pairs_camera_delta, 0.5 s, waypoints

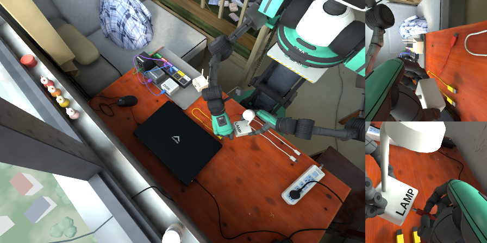R 203 47 822, 28 34 90, 22 89 -41, 0, tips 18 36 106, 19 54 108, 7 46 62, -10 43 55, -22 43 50. L 291 22 815, -63 45 64, 20 89 -42, 55, tips 16 -13 124, 22 -83 125, 4 -84 125, -13 -79 122, -27 -78 109. Base. Camera 878, -3 -41 -91

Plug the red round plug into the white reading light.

R: position x=+4 y=-1 z=-1 rotation rx=+0.0 ry=+0.0 rz=+0.1 thumb thumb_x=+2 thumb_y=+13 thumb_z=-7 index index_x=+3 index_y=-15 index_z=-10 middle middle_x=+0 middle_y=+0 middle_z=+0 ring ring_x=+0 ring_y=+0 ring_z=-1 little little_x=+0 little_y=+0 little_z=+0 | L: position x=+0 y=+0 z=-1 rotation rx=+0.0 ry=-0.1 rz=+0.1 grip=-14 thumb thumb_x=+3 thumb_y=-57 thumb_z=-25 index index_x=-1 index_y=+34 index_z=-9 middle middle_x=+0 middle_y=+20 middle_z=-6 ring ring_x=+1 ring_y=+9 ring_z=-1 little little_x=+0 little_y=+0 little_z=+0
